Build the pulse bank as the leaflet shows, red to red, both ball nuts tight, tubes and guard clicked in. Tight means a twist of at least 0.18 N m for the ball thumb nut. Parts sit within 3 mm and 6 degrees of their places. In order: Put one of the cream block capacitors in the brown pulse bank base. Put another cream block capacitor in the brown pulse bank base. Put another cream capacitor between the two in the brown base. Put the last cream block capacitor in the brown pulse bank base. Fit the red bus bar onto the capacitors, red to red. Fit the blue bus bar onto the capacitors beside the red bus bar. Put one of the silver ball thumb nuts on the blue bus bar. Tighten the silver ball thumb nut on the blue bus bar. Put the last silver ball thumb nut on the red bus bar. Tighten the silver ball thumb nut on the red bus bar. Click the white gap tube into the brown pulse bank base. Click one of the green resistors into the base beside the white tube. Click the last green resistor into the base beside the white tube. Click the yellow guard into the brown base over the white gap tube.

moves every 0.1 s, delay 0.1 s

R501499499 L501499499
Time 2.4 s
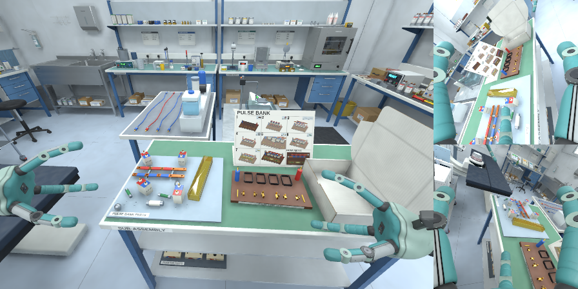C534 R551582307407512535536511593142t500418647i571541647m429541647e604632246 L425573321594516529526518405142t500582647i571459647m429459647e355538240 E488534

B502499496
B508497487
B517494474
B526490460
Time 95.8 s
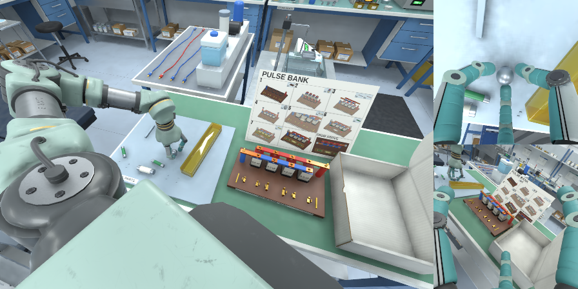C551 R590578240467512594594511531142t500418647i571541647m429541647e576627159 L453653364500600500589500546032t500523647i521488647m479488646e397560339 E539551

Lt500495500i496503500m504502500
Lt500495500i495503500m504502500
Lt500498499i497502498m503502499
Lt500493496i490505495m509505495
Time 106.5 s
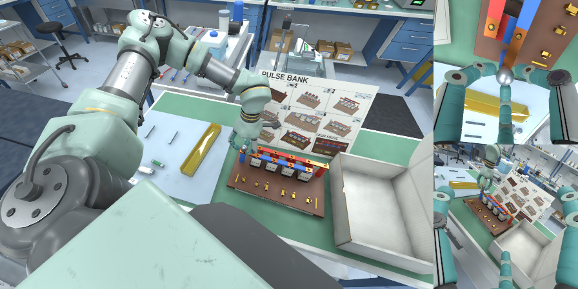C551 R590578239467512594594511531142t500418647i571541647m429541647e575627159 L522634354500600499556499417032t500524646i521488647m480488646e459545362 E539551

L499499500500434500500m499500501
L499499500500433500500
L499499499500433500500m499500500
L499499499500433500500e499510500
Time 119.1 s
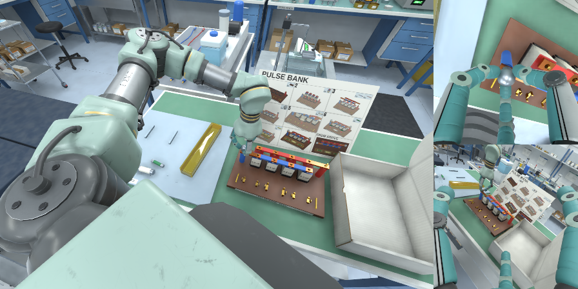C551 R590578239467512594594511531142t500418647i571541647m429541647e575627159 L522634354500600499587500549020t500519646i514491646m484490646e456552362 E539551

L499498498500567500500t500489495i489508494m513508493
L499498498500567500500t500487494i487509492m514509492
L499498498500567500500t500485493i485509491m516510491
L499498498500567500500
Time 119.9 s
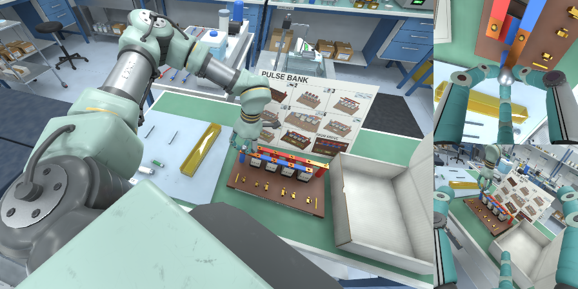C551 R590578239467512594594511531142t500418647i571541647m429541647e574627159 L522634354500600500541500409020t500519646i515491646m485490646e459545361 E539551

L498498498499567500500
L498498499500567500500
L498498499500563500500e508489498
L498498499500544500500
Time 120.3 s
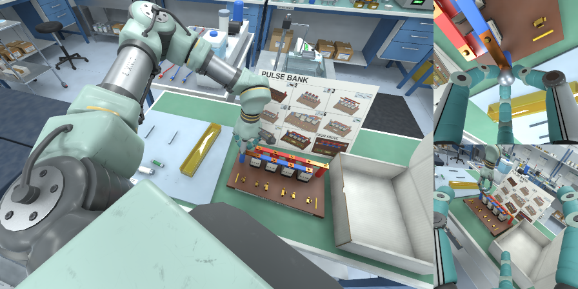C551 R590578239467512594594511531142t500418647i571541647m429541647e574627159 L522634354500600499459499409020t500519646i515491646m484490646e460541361 E539551

L498498499500522500500
hold
hold
hold
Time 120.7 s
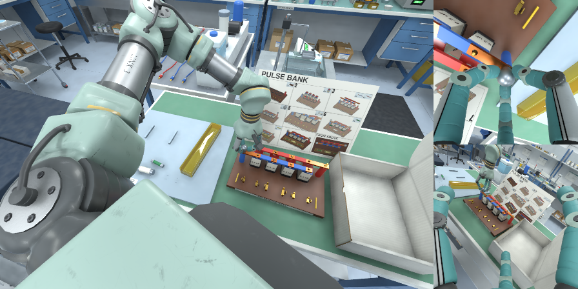C551 R590578239467512594594511531142t500418647i571541647m429541647e574627159 L522634354500600499427500431020t500518646i515491646m484490646e462539361 E539551

L498498499500498500500t500493497i492506496m508506496
L498498499500493500500t500499500i499500500m501500500
L498498499500474500500t500502500i501499500m499499500
L498499499500453500500t500503500i502499500m498499500
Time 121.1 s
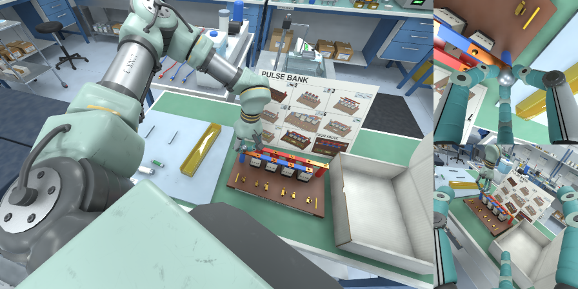C551 R590578239467512594594511531142t500418647i571541647m429541647e575627159 L522634354500600499431500428023t500519647i516490647m484488647e462539361 E539551

L498499500500439500500t500504499i503498499m497500499
L498499500500435500500t500504500m497500500
L499499500500434500500i501498499
L499499500500433500500i502499500
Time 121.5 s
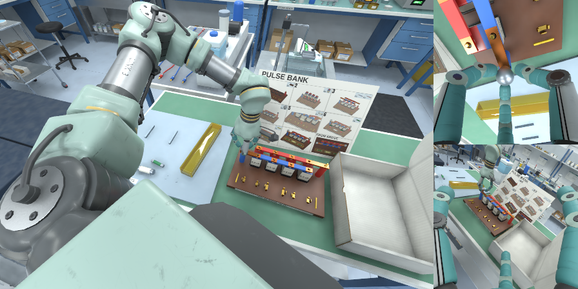C551 R590578239467512594594511531142t500418647i571541647m429541647e575627159 L522634354500600500497500400030t500523646i519489646m481488646e460542361 E539551

L499499500500433500500m498500500
L499499499500433500500t500501500
L499499499500434500500i501500501e497510501
L499499499500434500500
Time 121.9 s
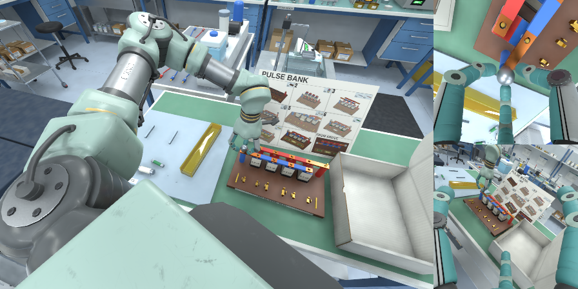C551 R590578239467512594594511531142t500418647i571541647m429541647e575627159 L522634354500600499572500431033t500525646i521488646m479488647e458546362 E539551

L499499500500434500500
L499499499500433500500
L499499499500433500500
L500499499500433500500
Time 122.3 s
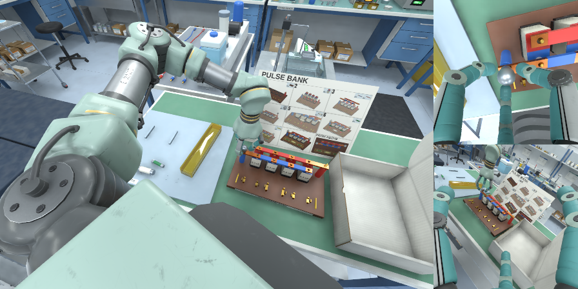C551 R590579239467512594594511531142t500418647i571541647m429541647e574627159 L522635354500600499600500506034t500525646i521488647m479488647e456551362 E539551

L499499499500434500500e498510501
L499498500500434500500
L499499499500434500500
L499499499500433501500t500496500i496502500m504502500
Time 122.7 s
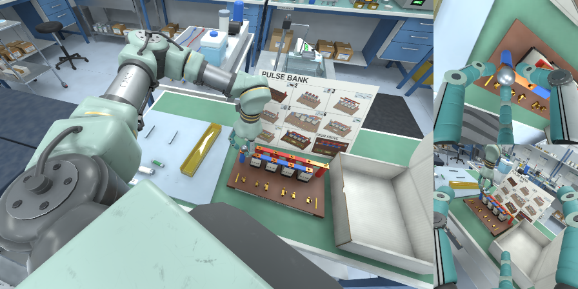C551 R590578239467512594594511531142t500418647i571541647m429541647e575627159 L522634354500600499563500578034t500525646i521488647m479488647e455554362 E539551

L499499499500433501500i495503500
L499499500500433500500t500496500i495503500m504503500
L499499500500434500500t500496500i495503500m504503500
L499499499500441500500t500496500i495503500m500501500
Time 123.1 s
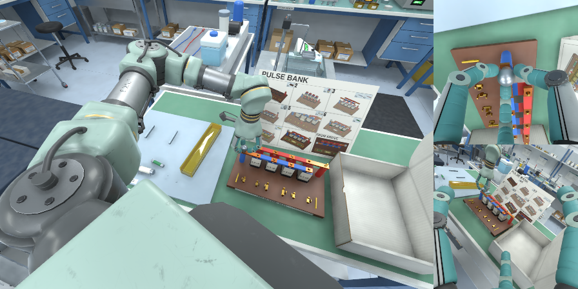C551 R590578239467512594594511531142t500418647i571541647m429541647e575627159 L522634354500600499484501599025t500521646i517490647m482489647e454559362 E539551

L499499499500480500500t500499500i498501499m502501499
L499499499500524500500t500495497i491504495m508505495e502491501
L500499500500555500500t500490495i486507492m515510492
L500498500500565500500i488507493m514508493
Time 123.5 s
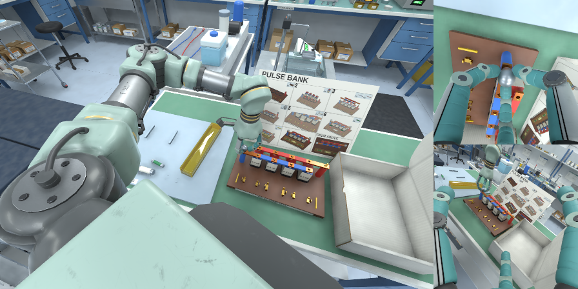C551 R590578239467512594594511531142t500418647i571541647m429541647e575627159 L522635354500600499471501596022t500519646i515491646m482490646e453561362 E539551

L500498499500567499500t500491496
L500498499500567499500t500490496i487508493m515508493
L500498499500567499500t500489495i486508492m515509492
L500498499500567500500t500487494i484508491m517510491
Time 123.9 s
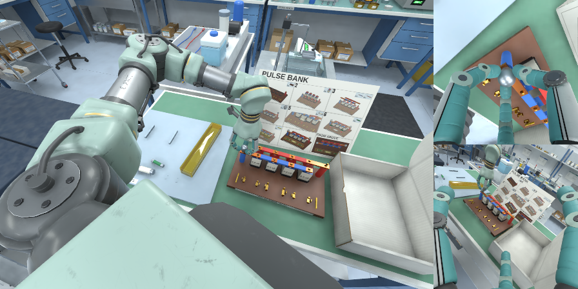C551 R590578239467512594594511531142t500418647i571541647m429541647e575627159 L522635354500600499551501586021t500519646i515492646m484490646e455556362 E539551

L500498499500567500500i483508491
L500498498500567500500m516511491
L499498498500567499500
L499498498500567499500e507484499
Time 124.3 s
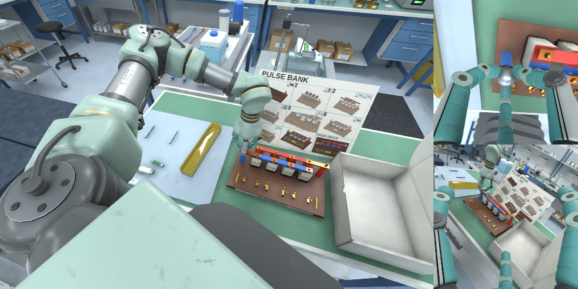C551 R590578239467512594594511531142t500418647i571541647m429541647e575627159 L522635354500600499598501520020t500519646i515492646m484490646e456552362 E539551

Re501499500 L499498498500567500500
L499498497500567500500
L499497497500567500500
L498498497500567500500
